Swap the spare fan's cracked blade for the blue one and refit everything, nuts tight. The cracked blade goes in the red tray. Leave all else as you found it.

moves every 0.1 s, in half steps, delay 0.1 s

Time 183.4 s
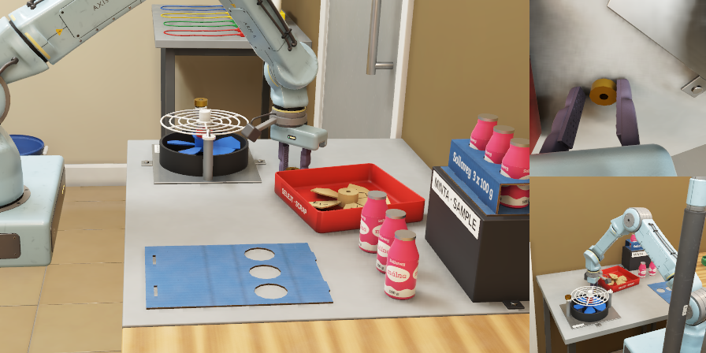C521 R514649642500600500420500561036e464540611

hold
hold
R500500500500500500486
hold
hold
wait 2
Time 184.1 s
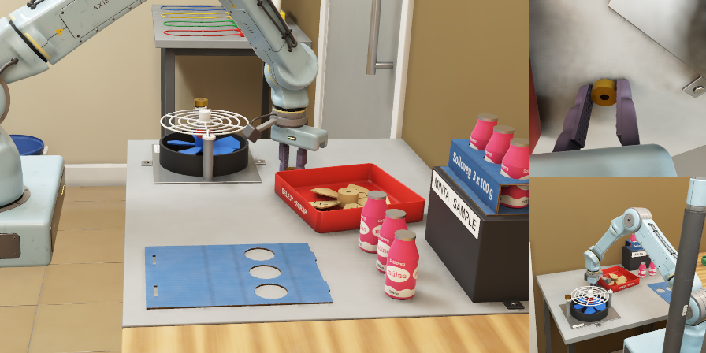C521 R514649642500600500421500561026e464541611

hold
R500496500500498500494
R498476499500486500500
R497452497500470500500
R491428490500444500500
R484412486500418500500
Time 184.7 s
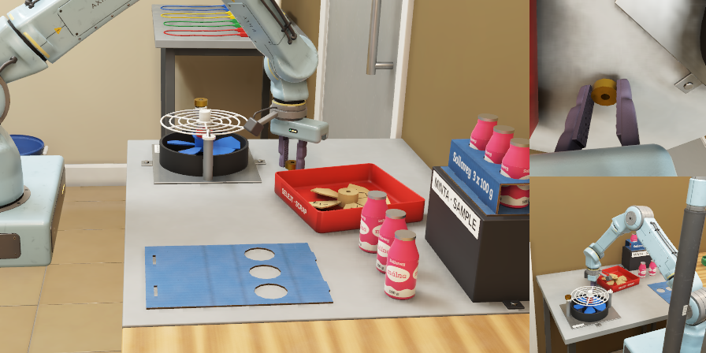C521 R513641641500600500411500546025e461535607

R471410481500408500500
R459416479500406500500
R441436474499406502500
R427454472499404502500
R417474470500404500500
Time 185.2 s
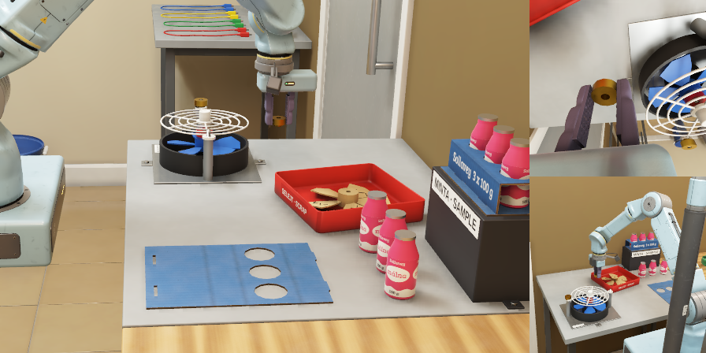C521 R502620636500600500407500462025e450520592

R413490471500404500500
R417502472500406500500
R424508475501412503500
R443514481501430503500
R464520489500450500500
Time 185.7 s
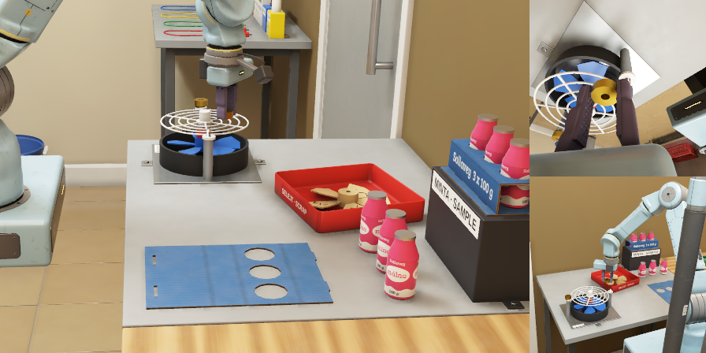C521 R480619628500600500469500405025e441512583

R484516496500472500500
hold
R500500500
hold
hold
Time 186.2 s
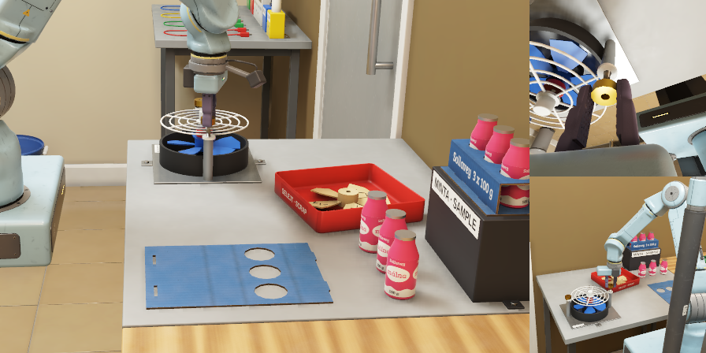C521 R476622628500600500486500401025e442513582

R502502501
R502504501
R500506500
R500506500
R500508500
R500508500
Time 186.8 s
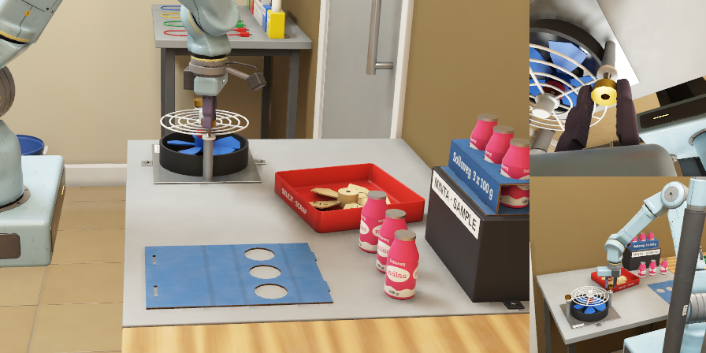C521 R477623628500600500486500401025e443513583

R500508500
R500508500
R500508500
R500508500
hold
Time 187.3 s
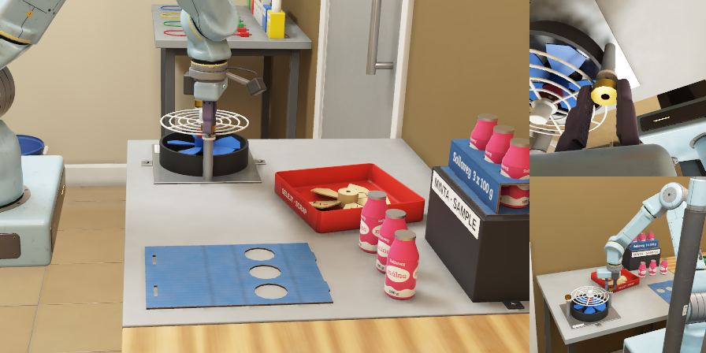C521 R477625628500600500486500401025e444514583

hold
hold
R500502500
R500504500
R500500500
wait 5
R496500501500524500500
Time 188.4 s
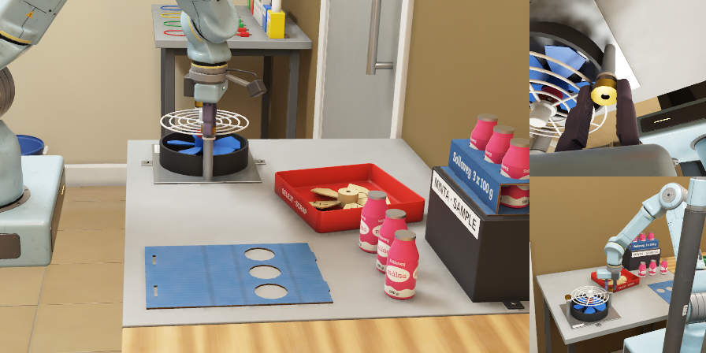C521 R477626628500600500486500401025e444515583

R493502502500550500500
R490502505500578500500
R489502507500602500500
R490502511500612500500
R491502512500614500500
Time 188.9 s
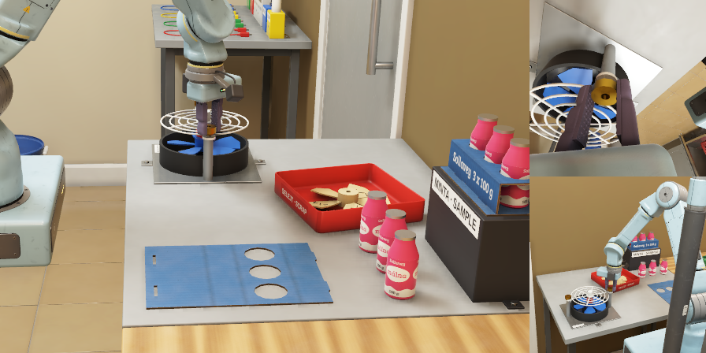C521 R475626629500600500421500439025e440512590

R493502514500616500500
R496502516499616502500
R500502517499614502500
R503504516500614500500
R507504515500616500500
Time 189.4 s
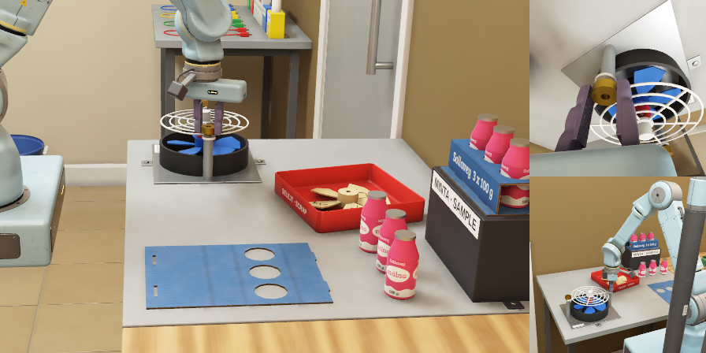C521 R474626632500600500409500543025e435510601

R510504514500612500500
R513504511500616500500
R514504509500616500500
R515504505500616500500
R516504504500616500500
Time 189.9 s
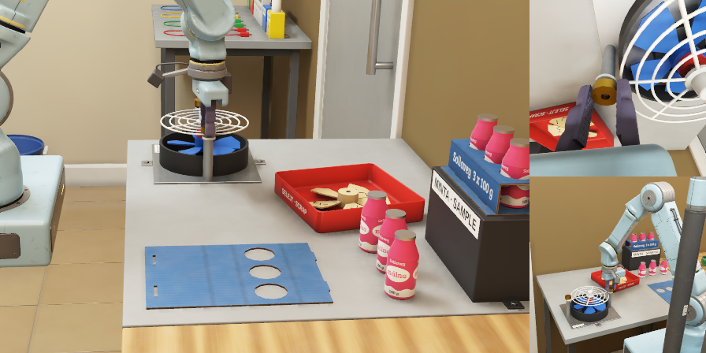C521 R476626634500600500493500600025e431511610

R515504499500616500500
R516504497500616500500
R513504494499614502500
R512504491499618502500
R509504488500616500500
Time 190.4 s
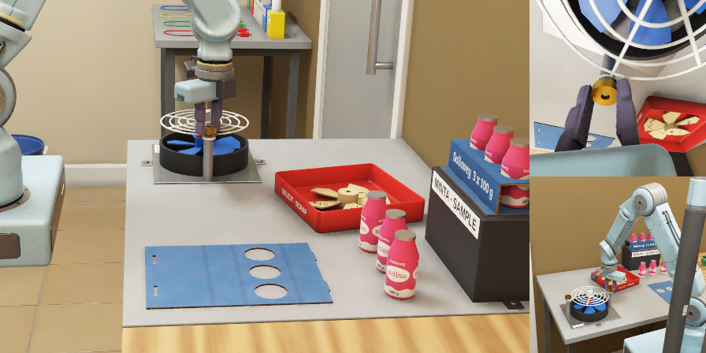C521 R479626633500600500585500552025e428513618

R507504488498616499500
R503504486497616501500
R500504487498608499500
R499504491500570500500
R499504496500526500500
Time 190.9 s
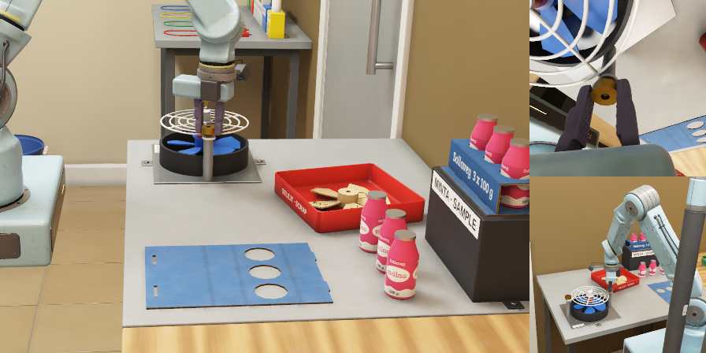C521 R480626630500600501593500462025e425515626

hold
hold
R505504498498494499510
R507502498498482499500
R509502505500444500500
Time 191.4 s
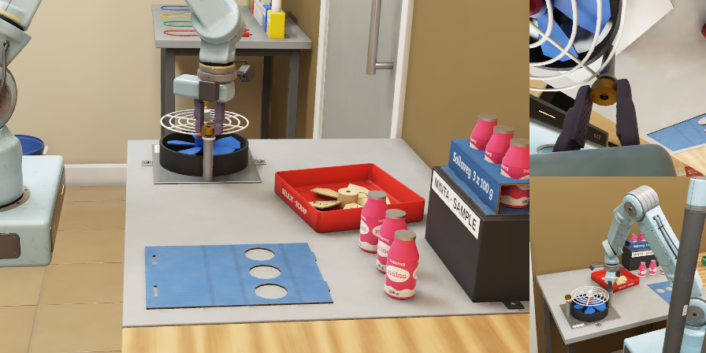C521 R481626630500600500594500466036e425515626

R504498512502406501500
R501498515500390500500
R496500516500390500500
R492500516500388500500
R489500513500388500500
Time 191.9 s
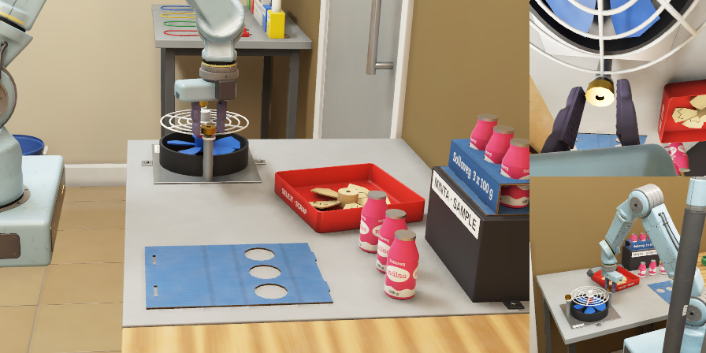C521 R481626633500600500581500559035e429513618

R486500510502388501500
R485500507502388501500
R484500503500390500500
R484500503500388500500
R485500499500388500500
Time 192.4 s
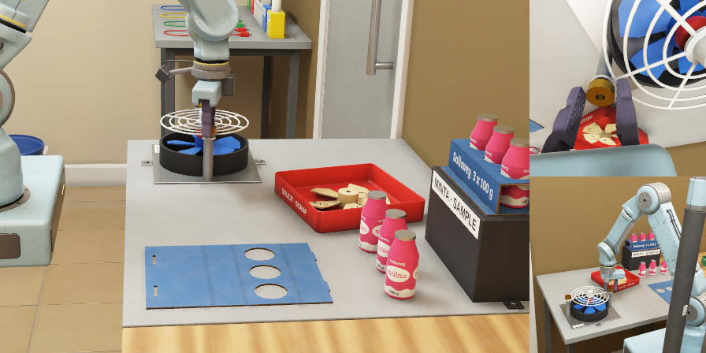C521 R476626635500600500488500599035e432512610

R486500493502390501500
R484498490502388501500
R488498487501388498500
R490500486501390498500
R495500485500390500500
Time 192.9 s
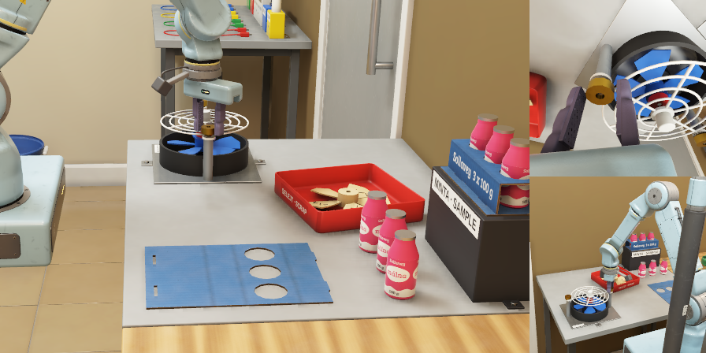C521 R473626633500600500408500538035e434510601

R500500483500388500500
R502500484500390500500
R504500482502390501500
R507500486502388501500
R512500490500388500500
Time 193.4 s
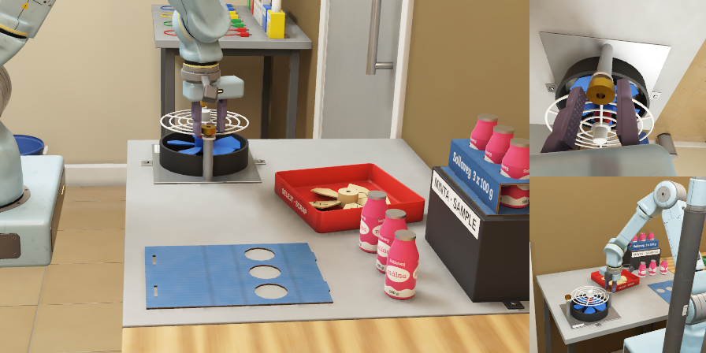C521 R473626628500600500422500438035e439512590

R515500495500398500500
R510500497500436500500
hold
hold
hold
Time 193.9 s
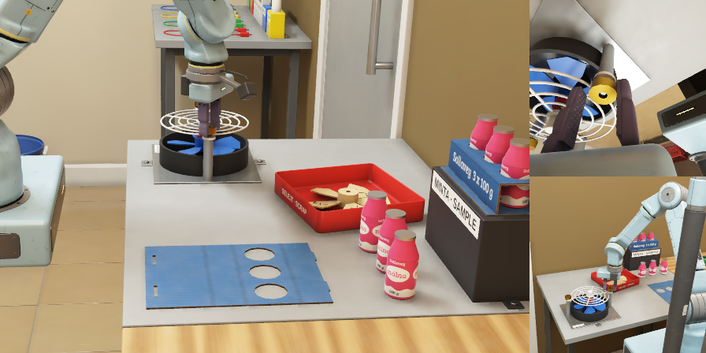C521 R475626628500600500461500408035e443513585

R500502500500510500487
R499500502500526500500
R496500505500558500500
R493500508499590502500
R492500510499606502494
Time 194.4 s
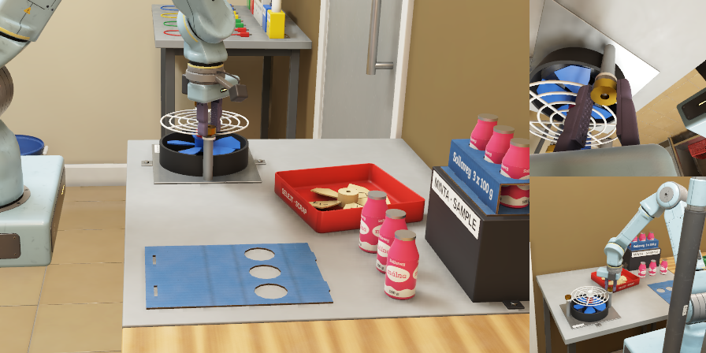C521 R475626628500600500427500432026e441512589

R494500511500608500500
R496500511500610500500
R500500513500606500500
R502500513498606499500
R504500512497608501500
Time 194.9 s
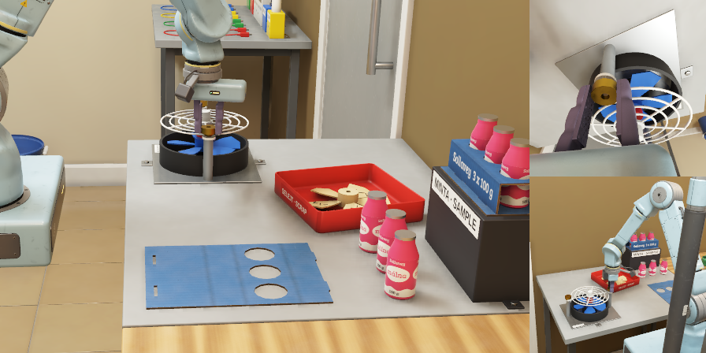C521 R474626631500600500404500526025e436511599

R509502512499608502500
R509502510500608500500
R512502509500608500500
R512502507500606500500
R516502504498608499500
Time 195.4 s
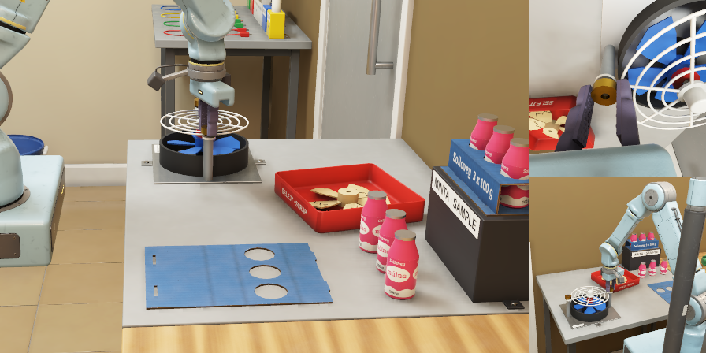C521 R475626634500600500463500593025e433511606

R515502501497606501500
R516502497499606502500
R515502495498606499500
R513502492498606499500
R512502490498608499500
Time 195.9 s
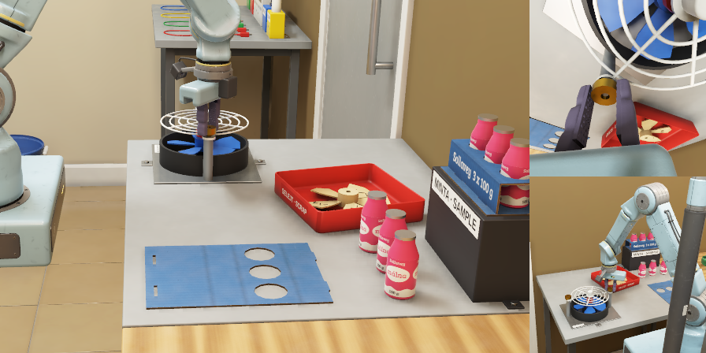C521 R479626633500600500568500574025e430512616

R510502489497606501500
R507502486497608501500
R505502485498606499500
R501502485498608499500
R499502485497608501500
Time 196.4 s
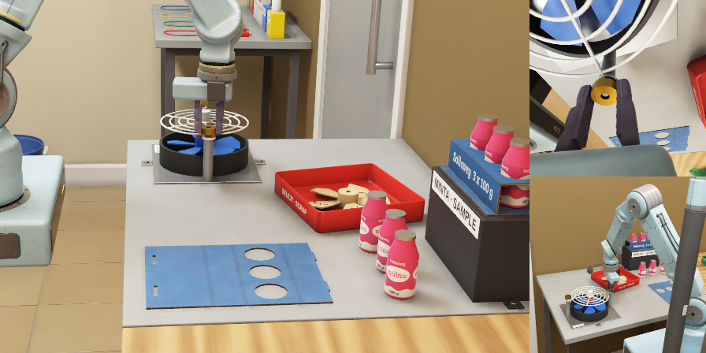C521 R480626631500600500600500492025e427514622

R497502486497600501500
R497502490498562499500
hold
hold
hold
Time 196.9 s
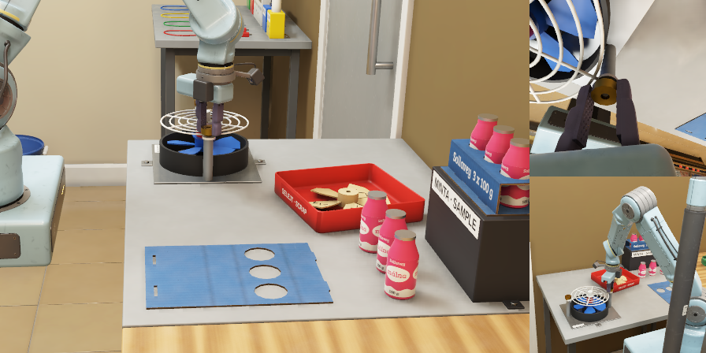C521 R480626629500600500578500438025e423516629

R504502495500494500510
R508502495500480500500
R510502502500442500500
R506500513500406500500
R503500516500390500500
